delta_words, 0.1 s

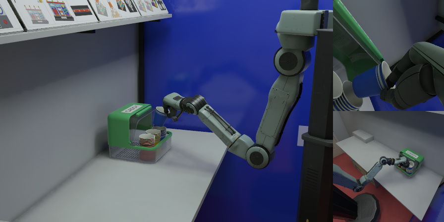R 12 552 1998, -15 74 66, -57 -61 55, 0, tips 19 48 148, 23 62 150, 8 54 76, -14 52 67. Base. Camera 742, 0 26 97, 100 -1 0

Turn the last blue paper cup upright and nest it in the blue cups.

R right 1 down 9 away 1 tipaway 0t501509497i502491497m500500500r500500500
